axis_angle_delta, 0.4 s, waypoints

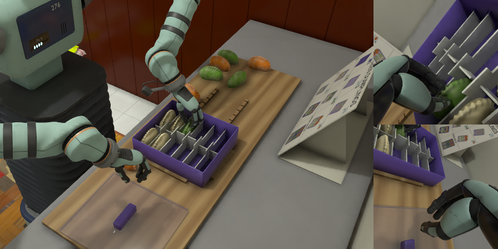R 518 -181 127, 0 0 -100, 62 78 0, 15, tips 13 26 105, 18 53 106, 3 53 105. L 499 107 75, 2 5 -100, -100 2 -2, 14, tips 13 -26 105, 18 -52 105, 4 -53 105. Base. Camera 928 -603 842, -38 62 -68, 85 53 1

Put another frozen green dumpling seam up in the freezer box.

right position: 0.0 0.0 0.0; gripper: 1.5; thumb: 0.0 0.0 0.0; index: 0.0 0.0 0.0; middle: 0.0 0.0 0.0
left position: 0.0 4.3 3.0; rotation: -0.69 0.23 -0.69 4.5; gripper: 1.4; thumb: 0.0 0.0 0.0; index: 0.0 0.0 0.0; middle: 0.0 0.0 0.0
base: 0.0 0.0 0.0
